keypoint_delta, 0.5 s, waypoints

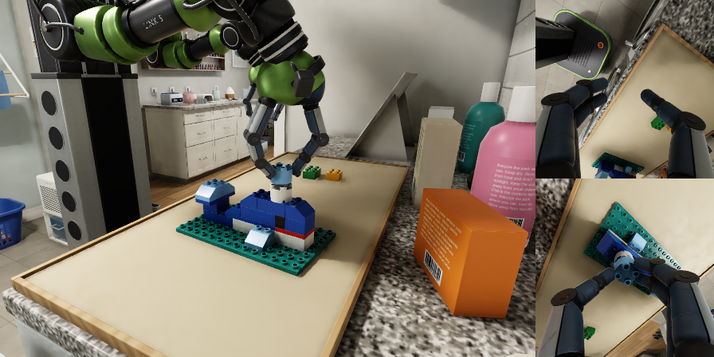R 22 119 433, -8 100 -1, -97 -8 -21, 22, tips 0 -19 143, 12 20 145, -12 20 146. L -9 107 942, 0 100 0, 100 0 -5, 43, tips 0 30 145, 12 -29 146, -12 -30 147. Base. Camera 251, 0 30 95, 100 0 0

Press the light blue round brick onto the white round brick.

R501505500487498497515501503t500519492i500484494m500483494 L501501501504499499495499499t500499500i500500500m500500500 B500500500
